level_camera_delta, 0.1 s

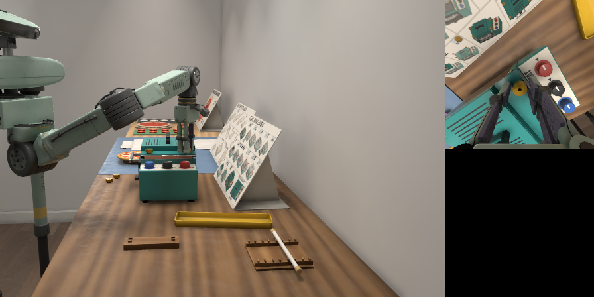R -119 296 1485, 0 100 0, -47 0 -88, 34. Base. Camera 473, 0 20 98, 100 -2 0

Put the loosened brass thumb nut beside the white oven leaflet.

R500500500500563500494 B500500500
